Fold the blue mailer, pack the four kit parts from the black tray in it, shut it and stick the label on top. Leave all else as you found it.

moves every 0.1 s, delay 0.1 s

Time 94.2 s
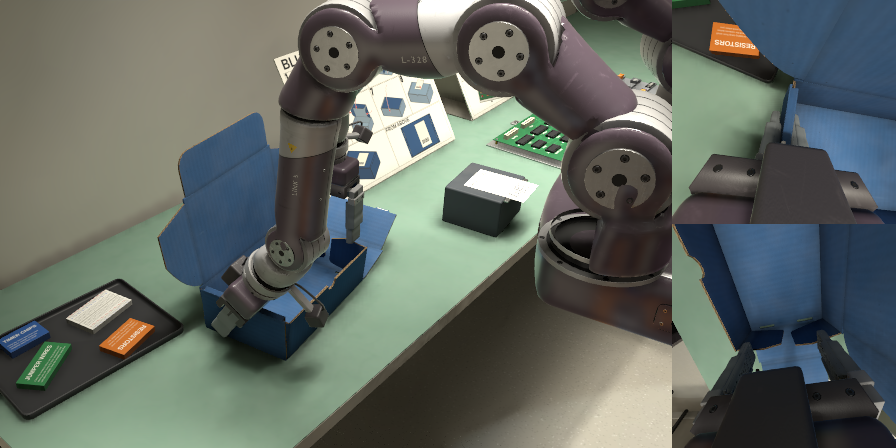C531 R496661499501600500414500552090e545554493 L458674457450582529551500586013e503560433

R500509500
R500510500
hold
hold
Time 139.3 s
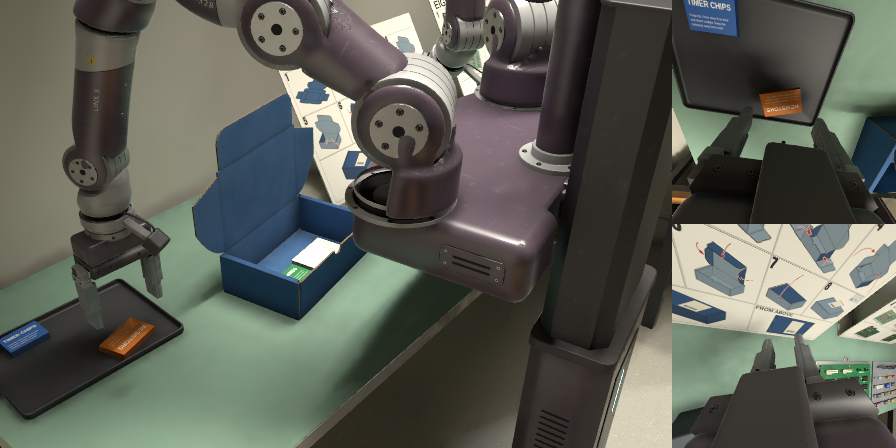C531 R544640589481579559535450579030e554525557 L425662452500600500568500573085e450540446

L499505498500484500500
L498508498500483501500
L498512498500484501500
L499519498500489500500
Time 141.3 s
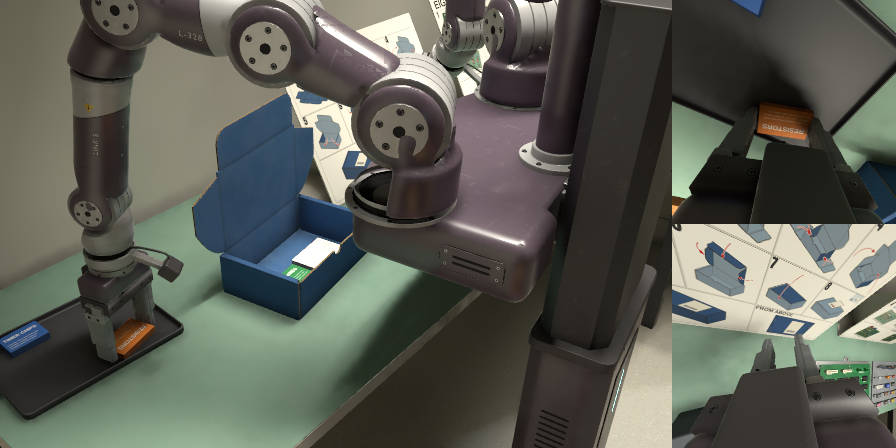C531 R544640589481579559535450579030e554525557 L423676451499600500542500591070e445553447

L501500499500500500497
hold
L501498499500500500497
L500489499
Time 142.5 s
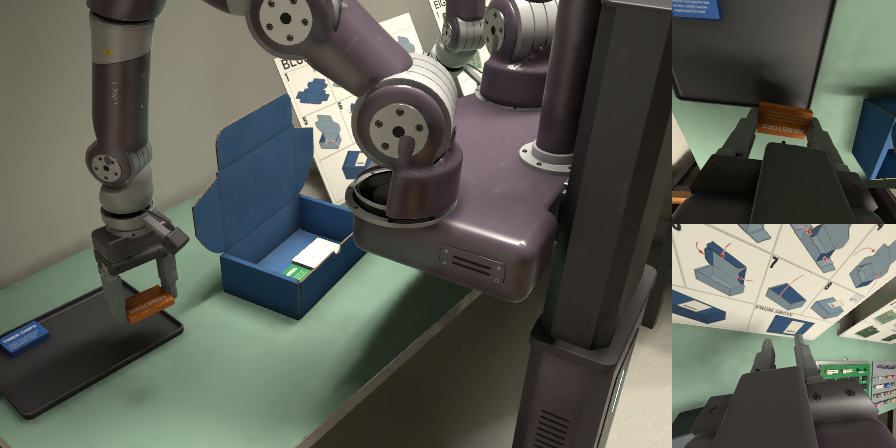C531 R544640590481579559535450579030e554525557 L433660451500600500577500563068e453537446

L519492500500524500500
L519492499500524500500
L519493499500524500500
L519493500500524500500
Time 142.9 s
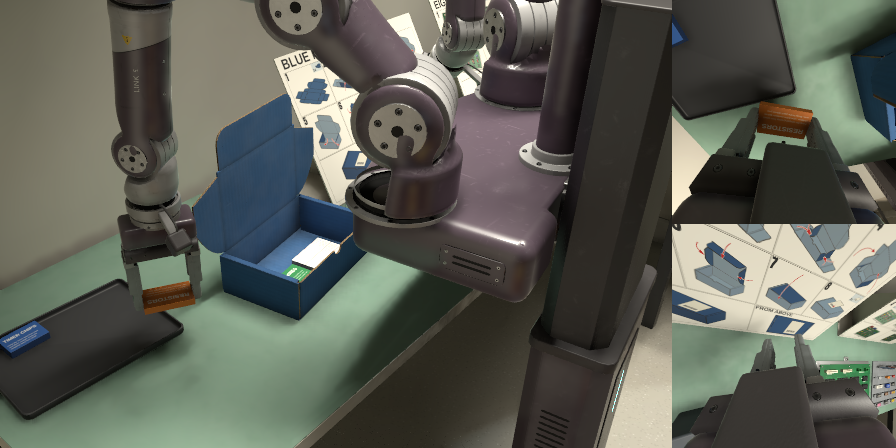C531 R544640590481579559535450579030e554525557 L441657451499600500595501531068e457532447

L520492501500524499500
L521492503500524499500
L523493506500524500500
L527494513500524500500
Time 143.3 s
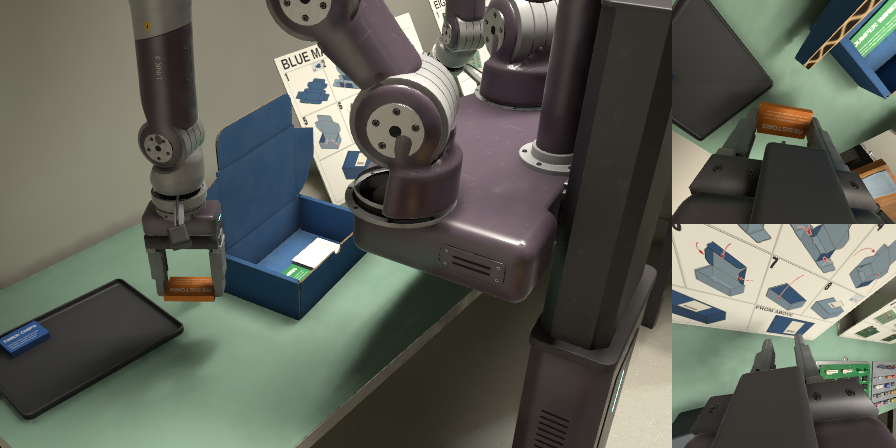C531 R544640589481579559535450579030e554525557 L450654452500600500600500494068e461528448

L531494521500523500500
L533496533500517500500
L536500544500510500500
L536502549500507500500
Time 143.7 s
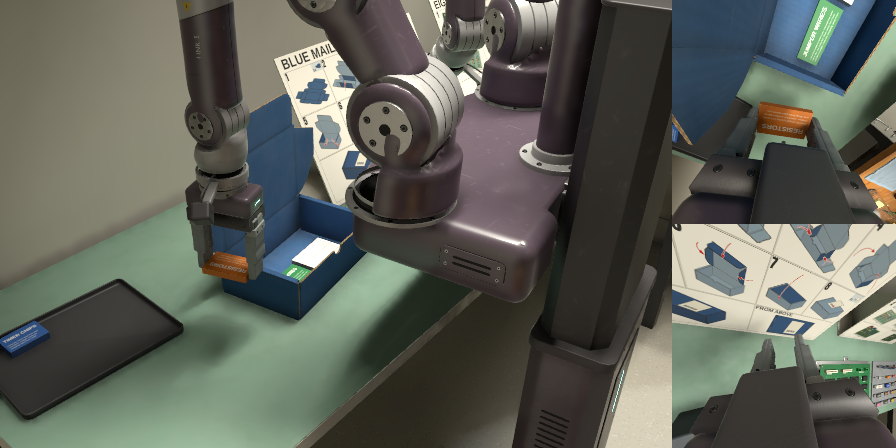C531 R544640589481579559535450579030e554525557 L463652465499600500593501464068e469525458

L535502550500506500500
L534501550500505500500
Re500500501 L533500551500505500500e538504530
L532499552500505500500
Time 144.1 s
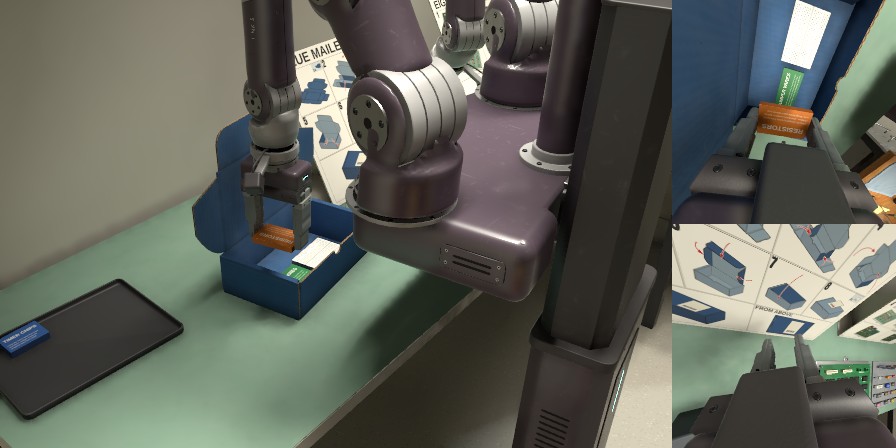C531 R544640590481579559535450579030e554525557 L479654486500600500590500456068e482527478

L531499549500505500500
L526500537501504500500
L517500524
L508499512501501499500
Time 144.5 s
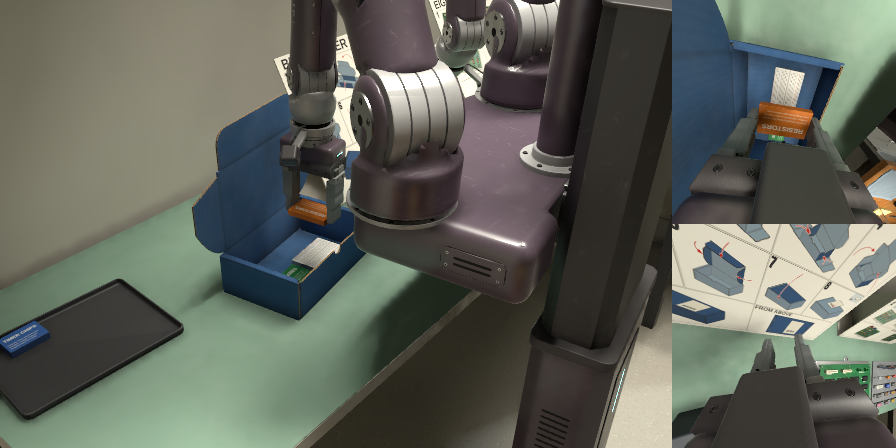C531 R544640590481579558535450579030e554525558 L491654505499600499586501449068e497529487

L502500503
L500500500
L501499499501499500500
L501499499
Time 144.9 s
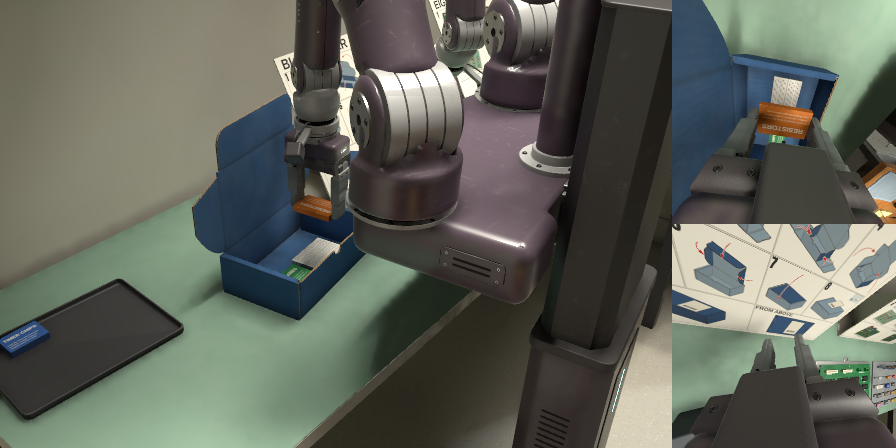C531 R544640590481579558535450579030e554525558 L492654507500600500586500449068e499529489

hold
hold
hold
L499499498
hold
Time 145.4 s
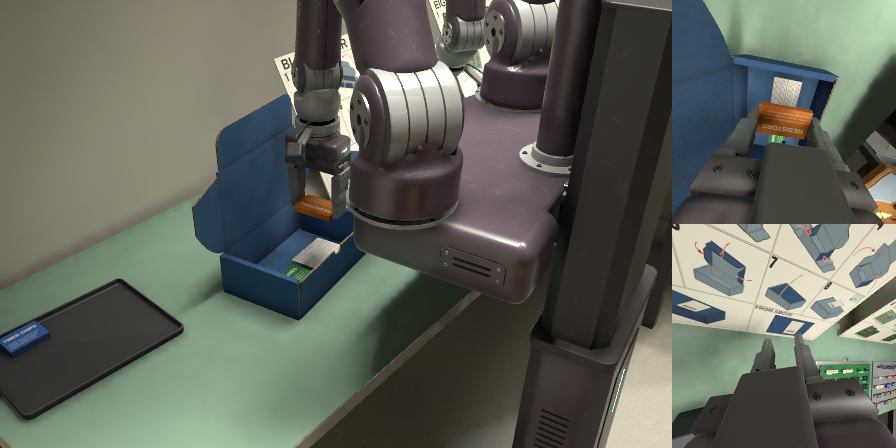C531 R544640590481579558535450579030e554525558 L492654507500600500586500449068e499529489

hold
L500500498
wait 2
L500508499
L501518499
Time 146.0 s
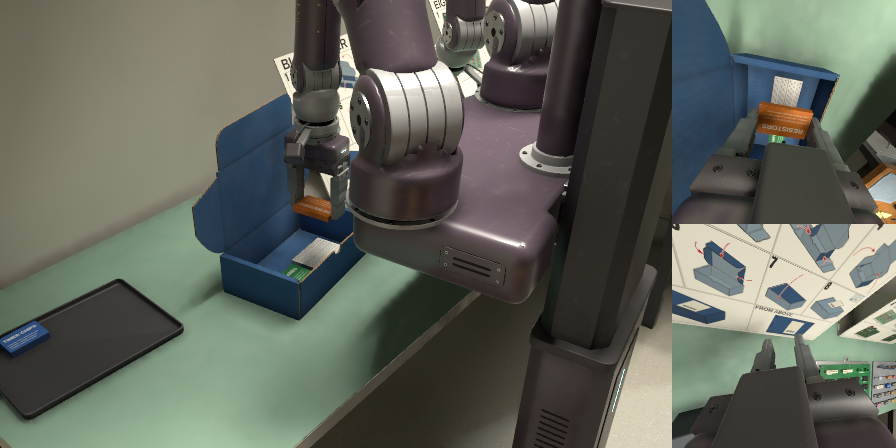C531 R544640590481579558535450579030e554525558 L492654507500600500586500449068e498529488

L501527499
L501533499
L500532499500500500500
L500526499
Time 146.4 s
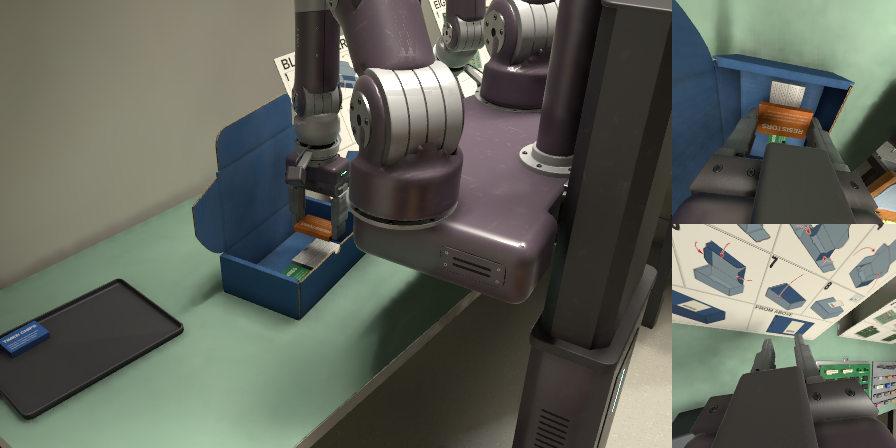C531 R544640590481579558535450579030e554525558 L492665507500600500586500449068e496539495

L501518498
L501511499
L500505499
hold
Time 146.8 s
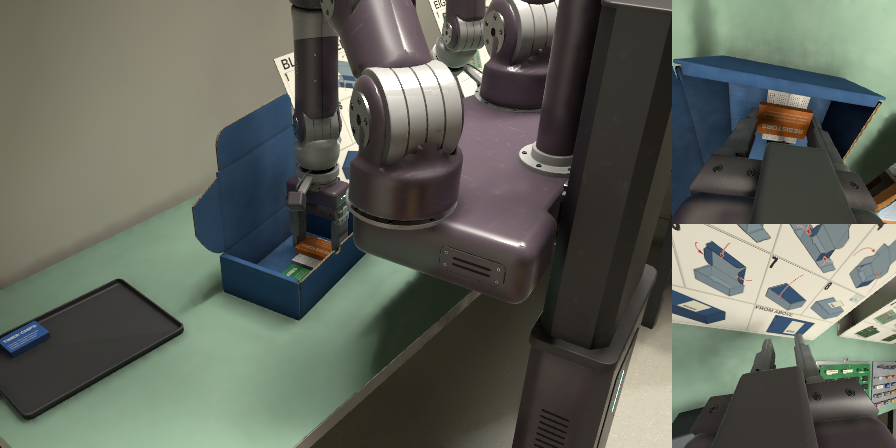C531 R544640590481579558535450579030e554525558 L492674507500600500586500449069e495548499

hold
hold
L500501499500500500510
hold
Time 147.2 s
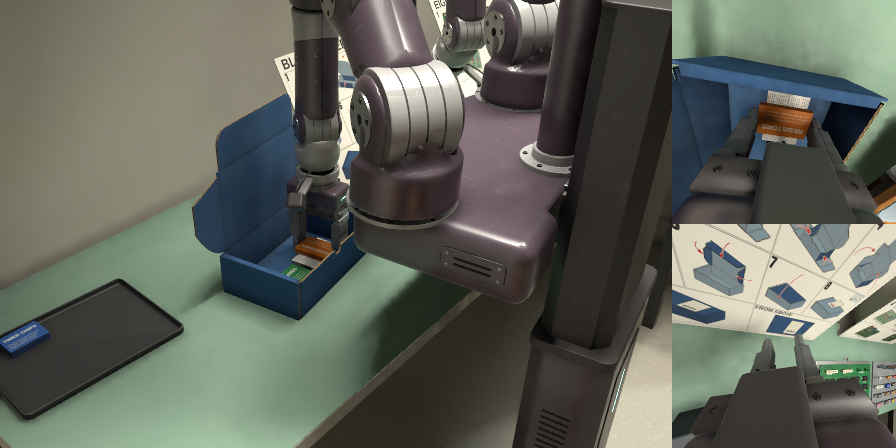C531 R544640590481579558535450579030e554525558 L492674507500600500586500449069e495548499

L500500499
hold
L500493499
L500484499
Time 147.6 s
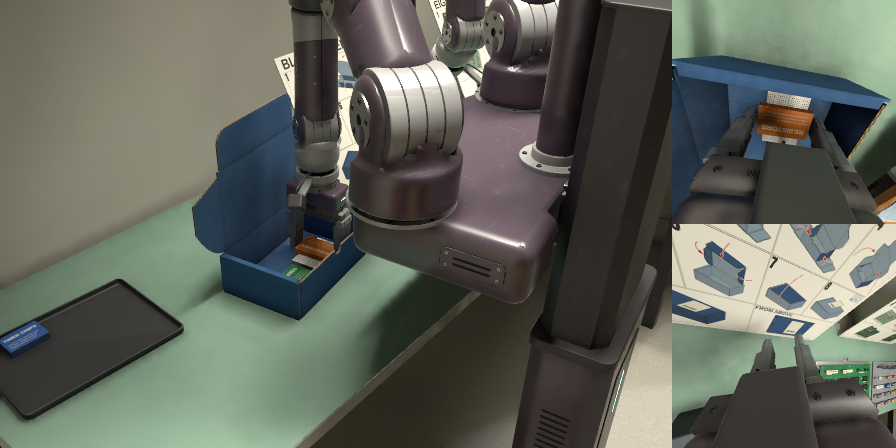C531 R544640590481579558535450579030e554525558 L492675507500600500586500449078e495548499

L500469499
L500453499
L495451490
L485462474500498500500
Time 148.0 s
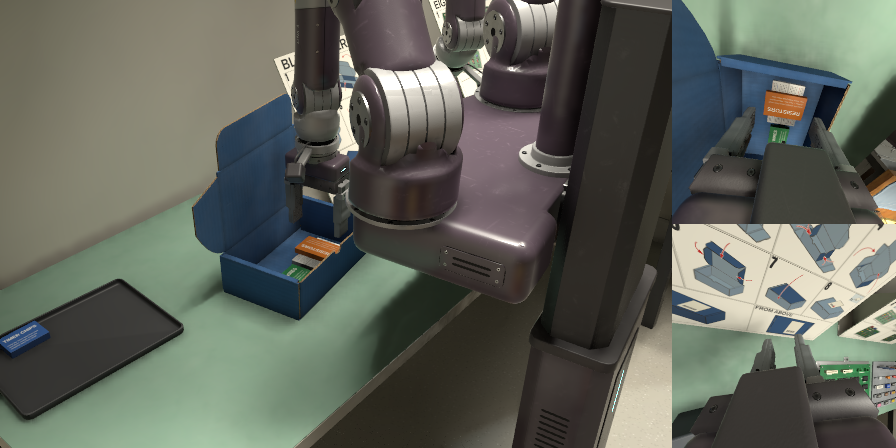C531 R544640590481579558535450579030e554525558 L492659507500600500586500449078e497536493

L475478460500496500500
L468491451499496499500
L466499448499496499500
L466501448500495500500
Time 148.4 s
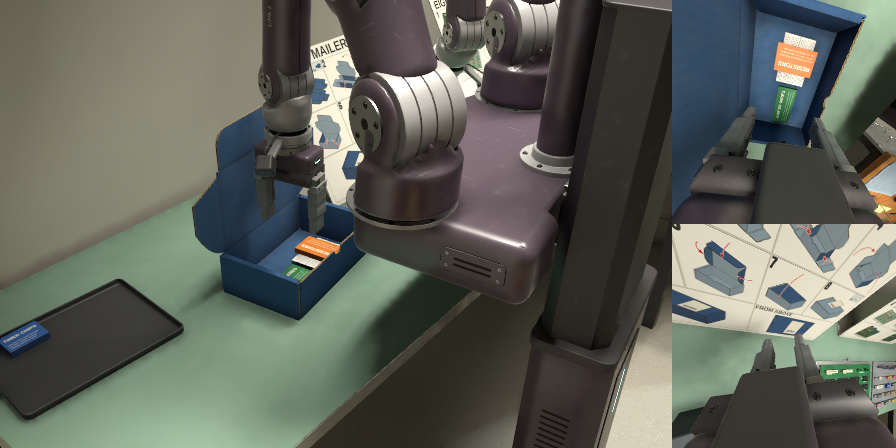C531 R544640590481579558535450579030e554525558 L480651489501600500588500453078e489525479

L467501447500495501500
L467501446500495500500
L465501447500494499500
Re500500501 L461500452500492500500e477502454
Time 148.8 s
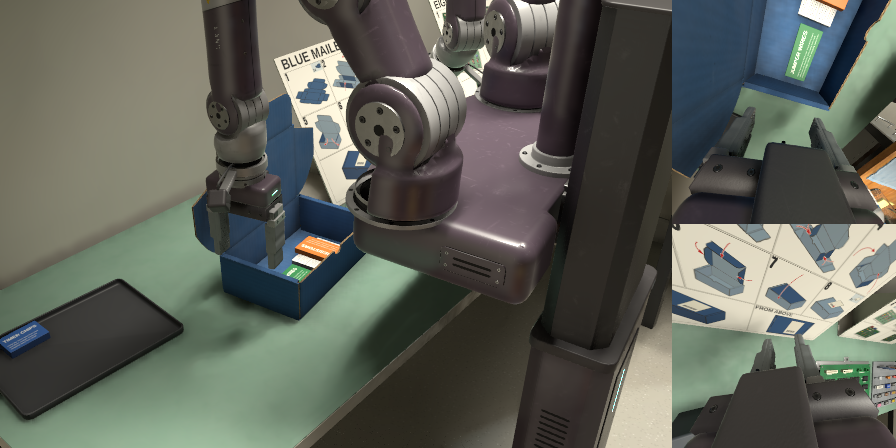C531 R544640590481579558535450579030e554525558 L466652466500600500592500460078e474525464

L455500461500488500500
L450501474500482500500
L448505484500478501500
L449507492499476501500
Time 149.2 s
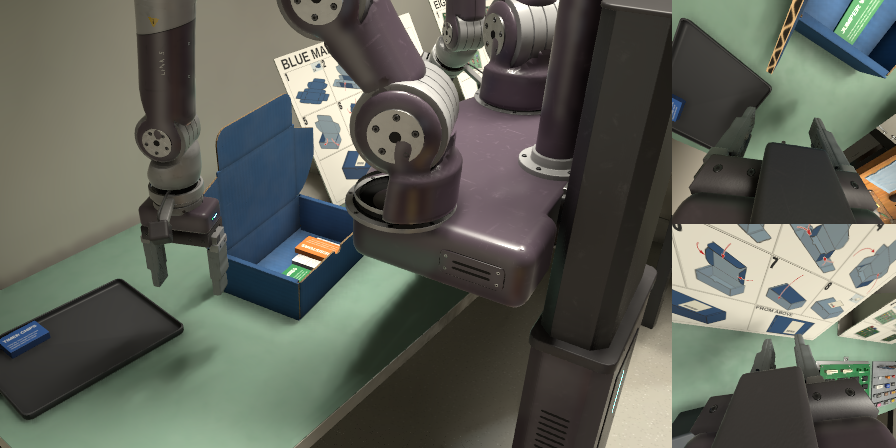C531 R544640589481579558535450579030e554525558 L446653452501600501598499481078e464528448

L450507498499475501500
L452507500499475501500
L452507499499475501500
L451507499499475501500
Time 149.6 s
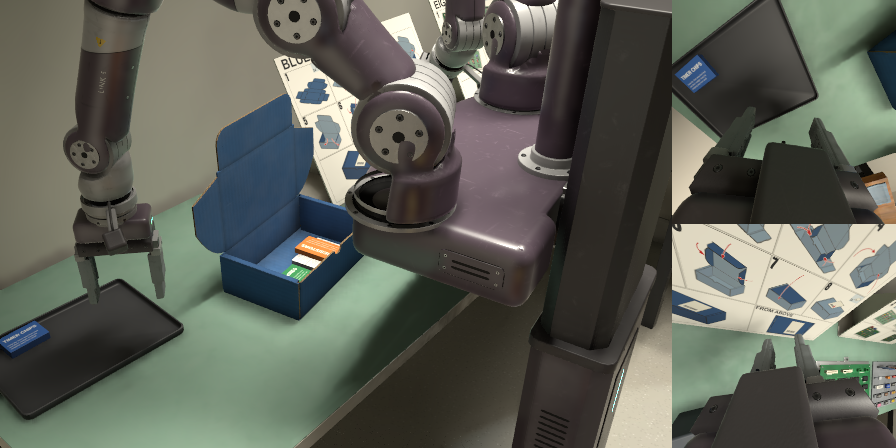C531 R544640590481579558535450579030e554525558 L424656451501600500598499518078e455536445

L452507499500475501500
L453507500500476501500
L452507500500475501500
L451507500500475501500
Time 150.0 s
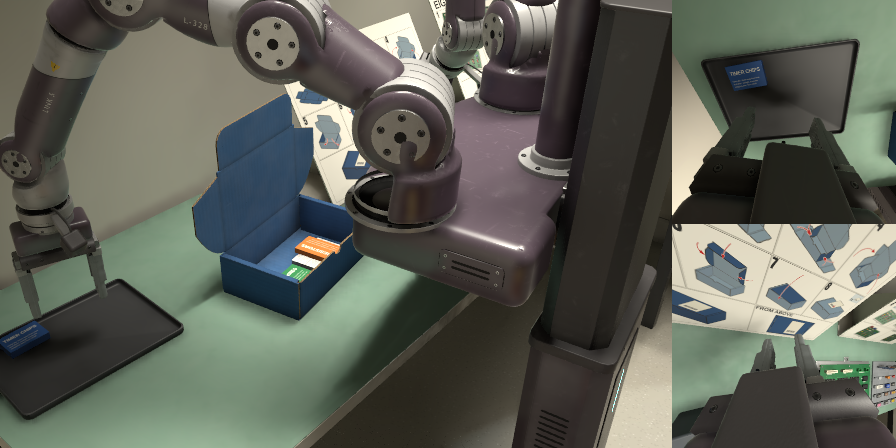C531 R544640589481579559535450579030e554525558 L403660451501600500585499553078e448547444

L458507499500478501500
L469505499500484501500
L482502500500490501500
hold
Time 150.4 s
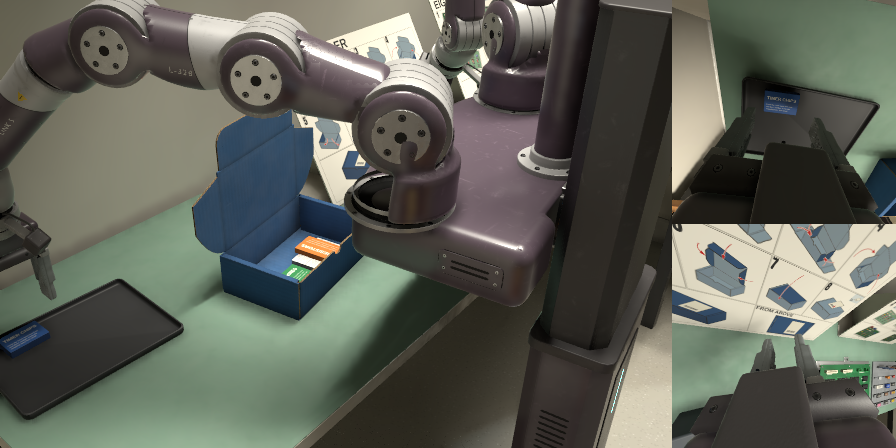C531 R544640589481579559535450579030e554525558 L387662451501600500567499575078e442562443

L499499500
hold
hold
hold
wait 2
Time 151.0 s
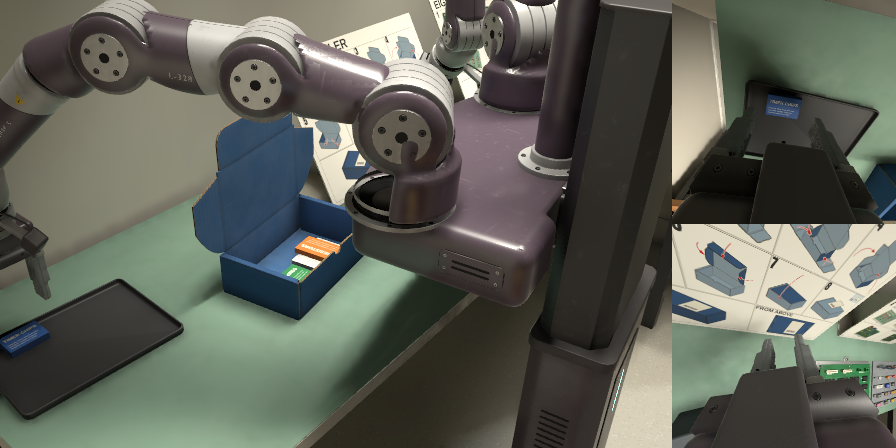C531 R544640589481579559535450579030e554525558 L386662451500600500565500576078e441564443

L502499501
hold
hold
hold
L501508498500500501497
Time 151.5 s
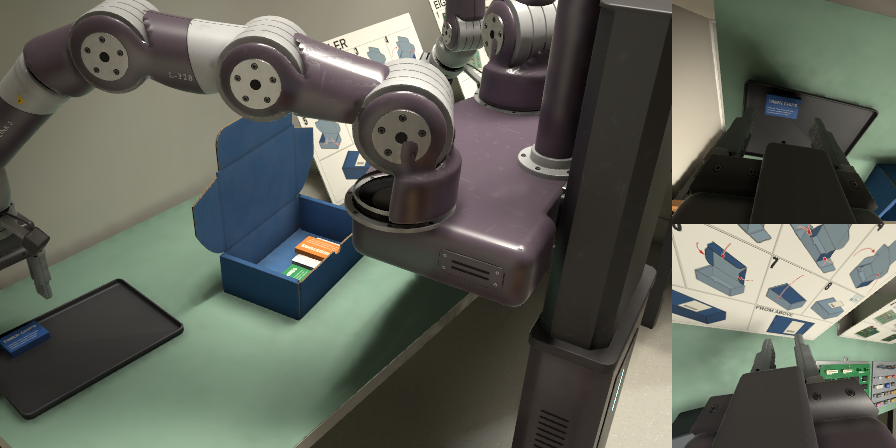C531 R544640589481579559535450579030e554525558 L386662452500600500565500576078e441564443

L503517497
L503524497
L501526498
L501522499
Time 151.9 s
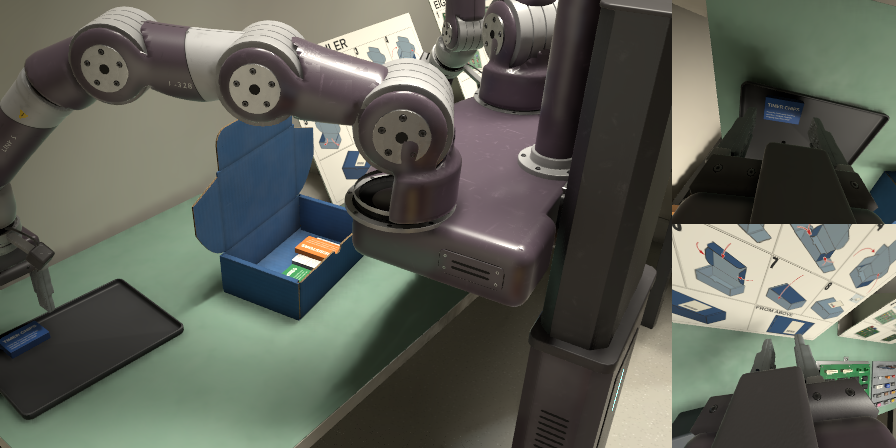C531 R544640589481579559535450579030e554525558 L386669451500600500565500576075e440568443

L501514500
L501507500
L501501500
hold
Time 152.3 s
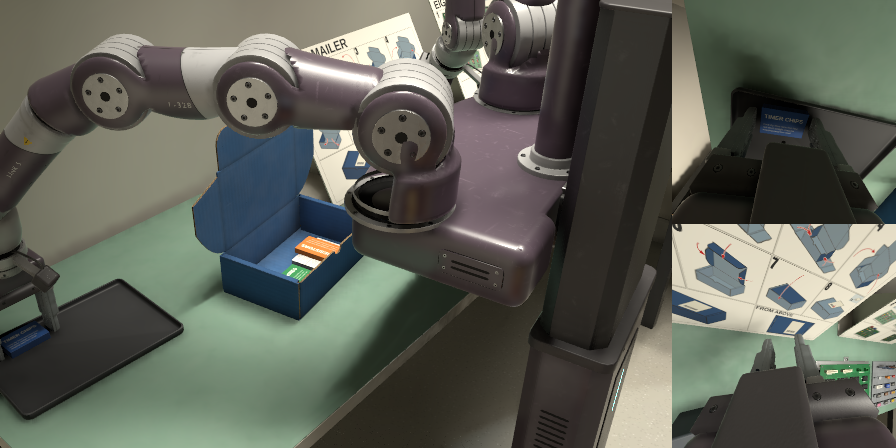C531 R544640589481579559535450579030e554525558 L386676451500600500565500576075e440575443

hold
L501499500499500500497
hold
L501499500500500500497
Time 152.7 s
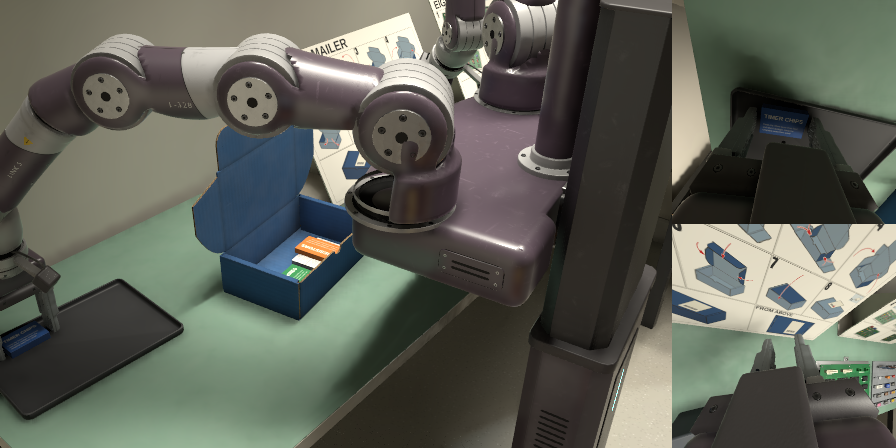C531 R544640589481579559535450579030e554525558 L386676451500600500565500576072e440575443

hold
L501499499500500500497
hold
L500499499500500500497
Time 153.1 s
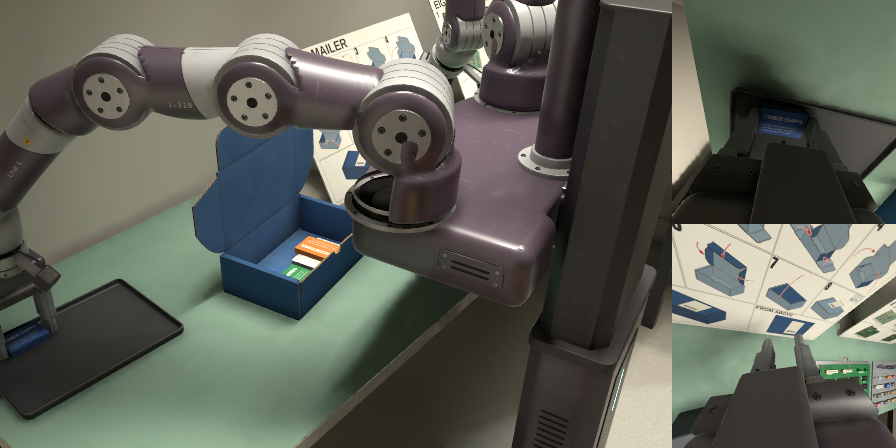C531 R544640589481579559535450579030e554525558 L386677451500600499565500576066e440575443

hold
L501499500500500500497
hold
L501499500500500500497
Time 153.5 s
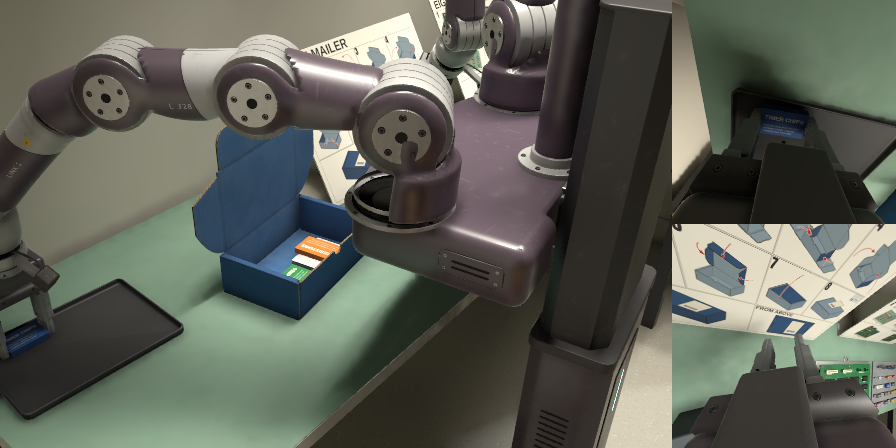C531 R544640589481579559535450579030e554525558 L386677451500600499565500576060e440575443

hold
L501499500500500501497
hold
L501497499500500500497
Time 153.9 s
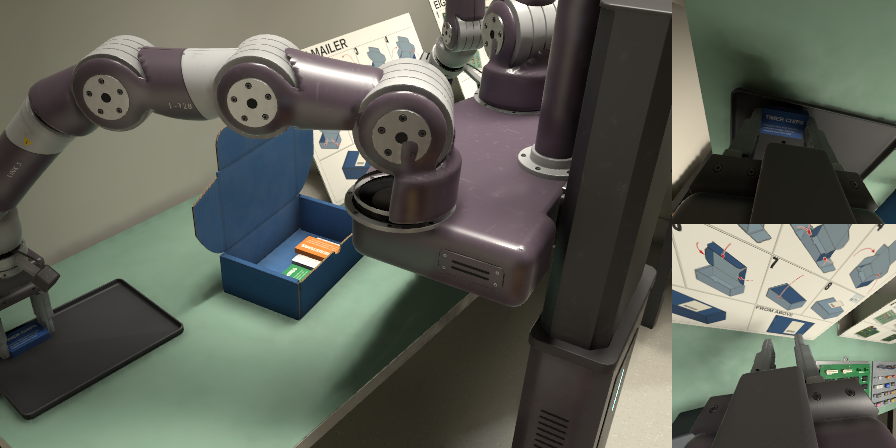C531 R544640589481579559535450579030e554525558 L386676451500600499565501576059e440575443

L501489499
L503479500500501500500
L515469499500504500497
L530464498500508500500
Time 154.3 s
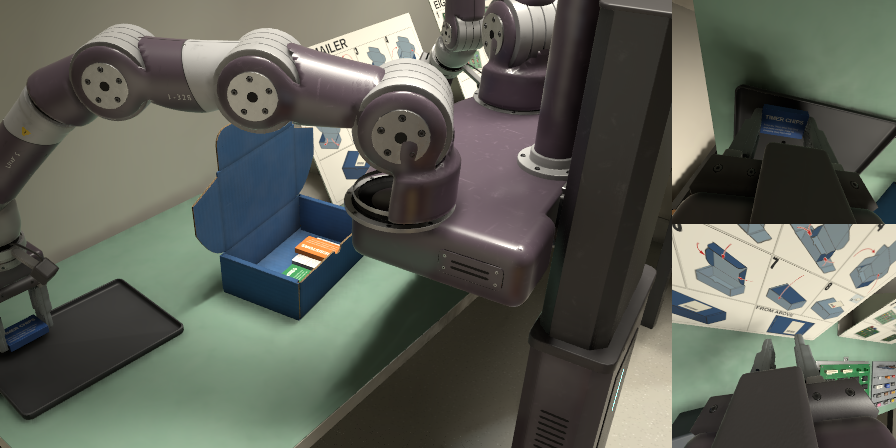C531 R544640589481579559535450579030e554525558 L387672451500600499565501576059e440570443

L546472498500513500500
L557483497500516499500
L562488497500517499500
L562489497500517499500
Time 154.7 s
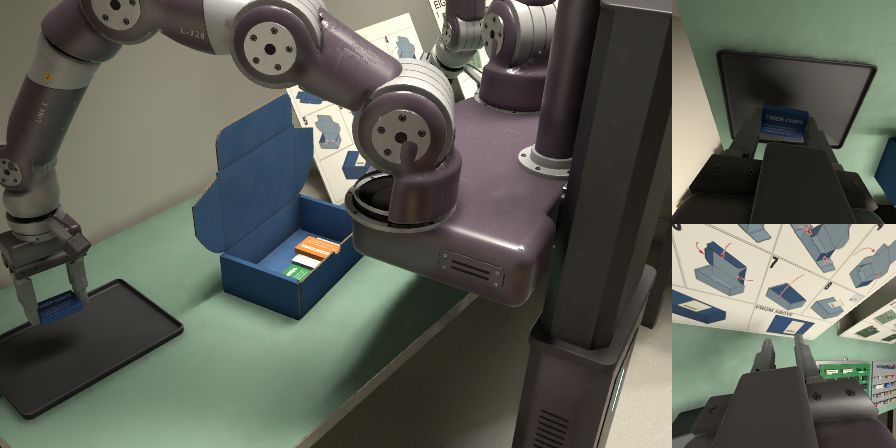C531 R544640589481579559535450579030e554525558 L405661450499600499578501563058e447548443

L561489497500517498500e519470502
Re500500499 L562489496500518498500e519473502
L562490496500518499500e520477502
L562490498500518499500e521480504
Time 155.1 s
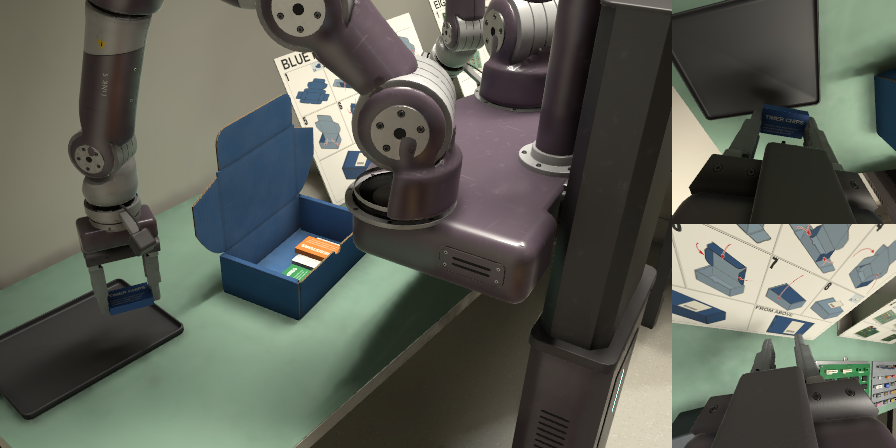C531 R544640590481579559535450579030e554525558 L431656449499600500591501541058e457534444

L560491506500520499500
Re500500502 L555494517500522499500e526490519
L545497529500523499500
L538500539499524499500
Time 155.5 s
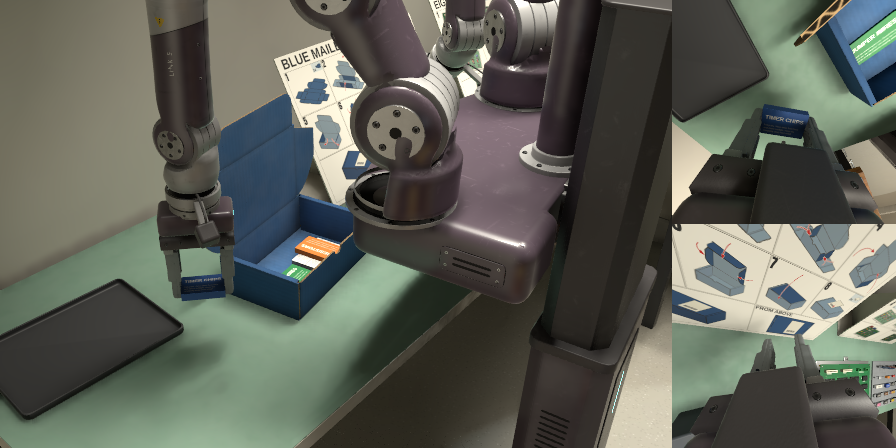C531 R544640589481579559535450579030e554525558 L456653452499600500599501512058e467526448

L533503544499524499500
L531504545500524500500
L530504545501524499500
L529504544501523499500e512503544
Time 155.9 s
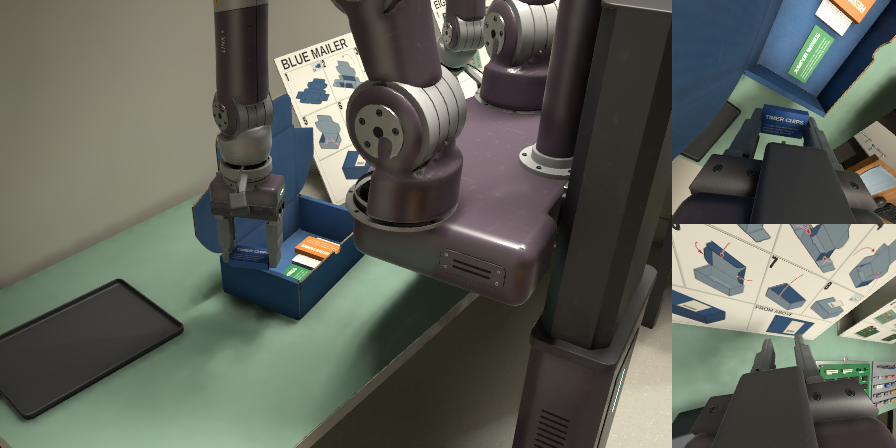C531 R544640590481579559535450579030e554525558 L470653471499600499597501476058e481527462

Re501500498 L523505535501519499500e510503536
L516504523501513499500e507503524
L509503509501506500500e502502514
L504501501501502500500e499501506
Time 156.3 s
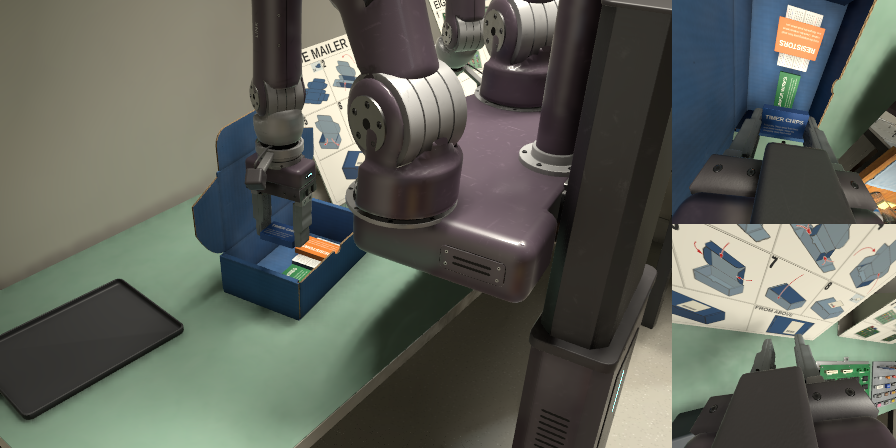C531 R544641590481579558535450579030e554525558 L479654486500600499587500450058e487528476

L502501499
hold
hold
hold
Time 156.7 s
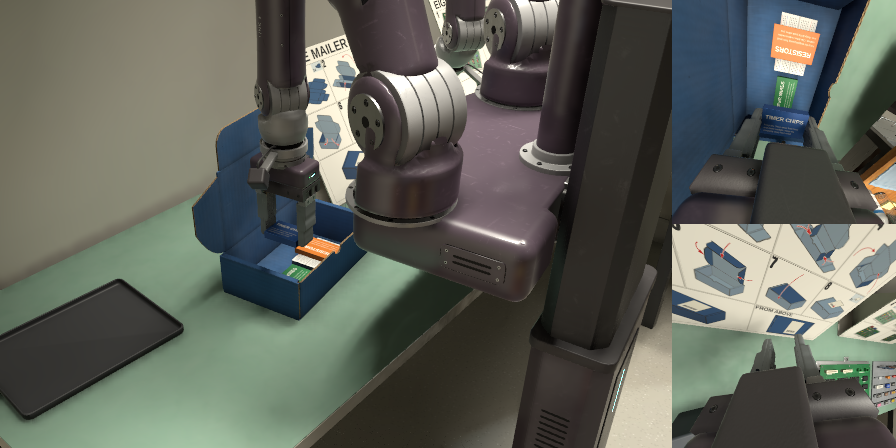C531 R544640590481579558535450579030e554525558 L480654487500600499586500449058e487528478

hold
hold
L499499498
hold
hold
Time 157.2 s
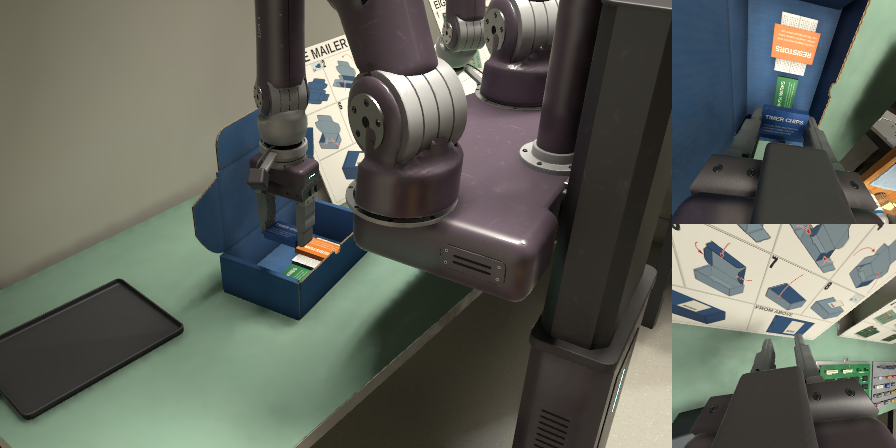C531 R544640590481579558535450579030e554525558 L480654487500600499586500449058e487528478

hold
L501508499
L501518499
L500527499501500500500
L500532499
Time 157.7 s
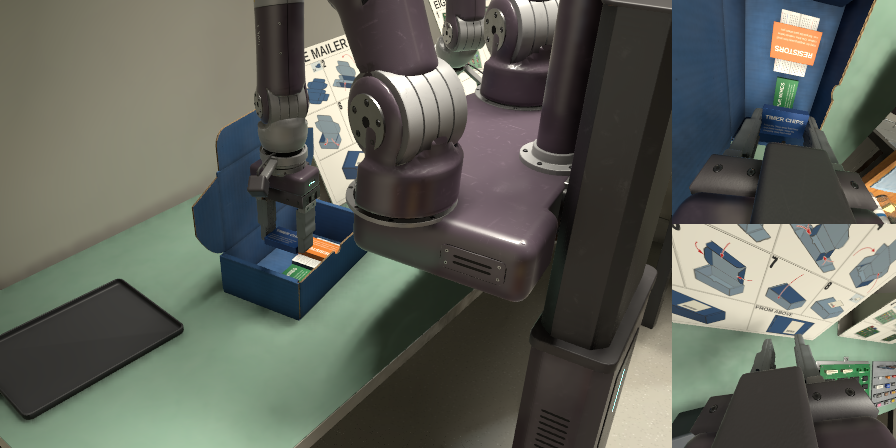C531 R544640590481579558535450579030e554525558 L480658487500600499586500449058e486532479

L501530499
L501524499
L500517499
L500511499
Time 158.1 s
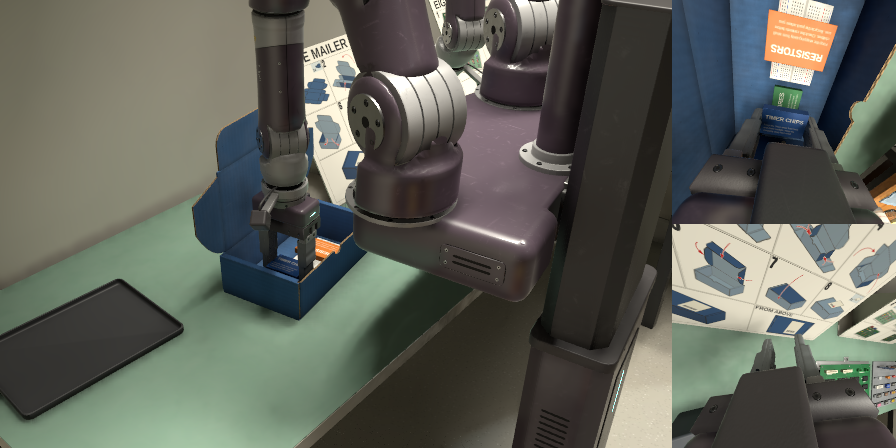C531 R544640590481579558535450579030e554525558 L480671487500600500586500449058e486545479

L500505499
hold
hold
L501500499500500500513
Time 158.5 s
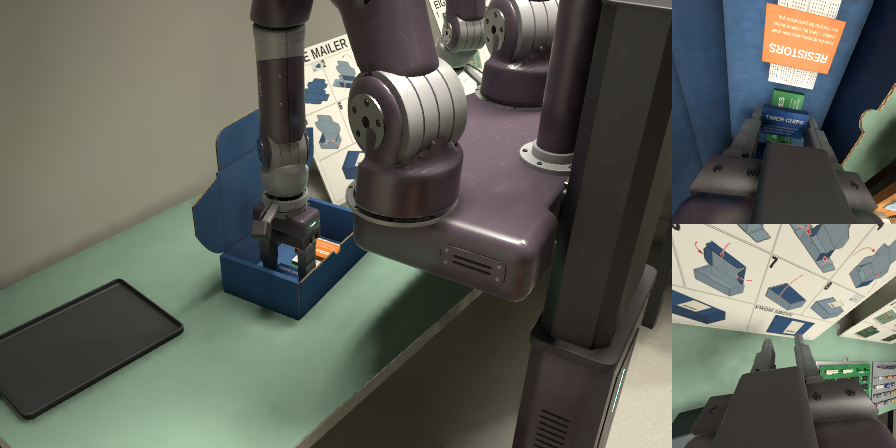C531 R544640590481579558535450579030e554525558 L480675487500600500586500449058e486548479

hold
hold
hold
L500495499
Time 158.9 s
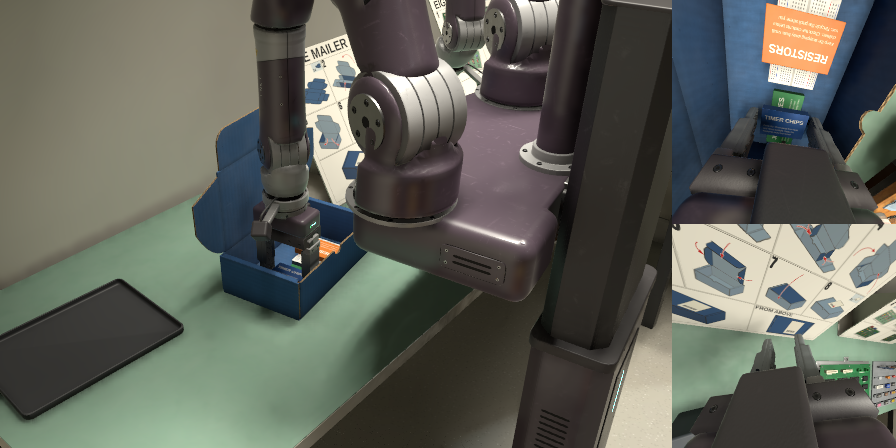C531 R544640590481579558535450579030e554525558 L480675487500600500586500449071e486548479

L500488499
L500477499
L500466499
L501461498500499500500
